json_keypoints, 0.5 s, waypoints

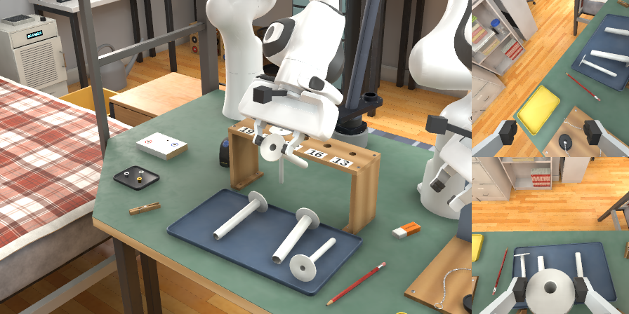R 473 205 940, 63 11 -77, 16 -99 -1, 54. L 401 530 946, 63 -32 -71, -64 -73 -23, 80. Camera 1183 962 1467, -56 -68 -47, -76 65 -3
{"right": {"points": [397.7, 191.8, 1033.1, 467.1, 241.1, 940.8, 478.7, 168.3, 940.1]}, "left": {"points": [325.6, 568.3, 1031.8, 369.0, 493.6, 934.6, 432.7, 567.0, 958.1]}}

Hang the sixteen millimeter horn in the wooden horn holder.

{"right": {"points": [234.1, 169.5, 1114.8, 299.5, 211.5, 1017.9, 310.1, 147.6, 1019.0]}, "left": {"points": [325.5, 568.1, 1031.9, 368.9, 493.6, 934.7, 432.5, 567.1, 958.1]}}
